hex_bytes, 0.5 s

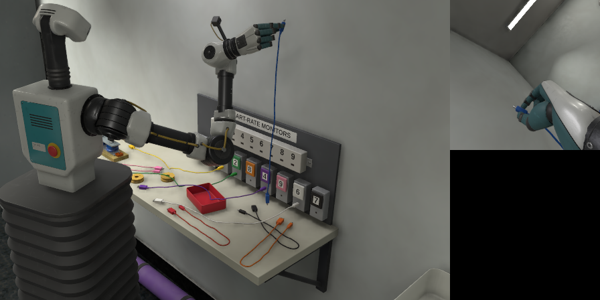R 167 256 1490, 96 -19 19, 9 -44 -89, 1, tips 16 36 124, 16 58 125, 7 45 63, -10 44 55, -22 42 51. Base. Camera 1829, 0 41 91, 100 -1 0

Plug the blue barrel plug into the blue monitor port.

88C88359279289499EFEC800800800800800800800800800800800800800800800800800800
